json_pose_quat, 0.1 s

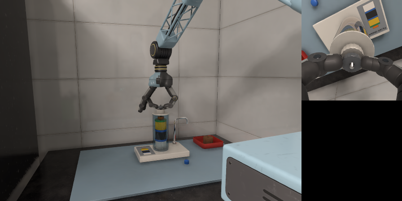R 842 28 248, 1 0 -100, 56 83 0, 25, tips 0 -25 157, 30 95 176, 0 23 159, -30 95 176. Camera -33 414 415, 93 -35 -13, -36 -93 -1
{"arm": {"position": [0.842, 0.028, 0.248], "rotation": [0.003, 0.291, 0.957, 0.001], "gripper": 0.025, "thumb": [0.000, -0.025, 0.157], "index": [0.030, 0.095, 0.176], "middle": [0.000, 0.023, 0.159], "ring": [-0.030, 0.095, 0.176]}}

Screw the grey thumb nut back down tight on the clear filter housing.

{"arm": {"position": [0.844, 0.026, 0.247], "rotation": [-0.001, 0.495, 0.869, 0.000], "gripper": 0.010, "thumb": [0.000, -0.017, 0.154], "middle": [0.000, 0.007, 0.152]}}
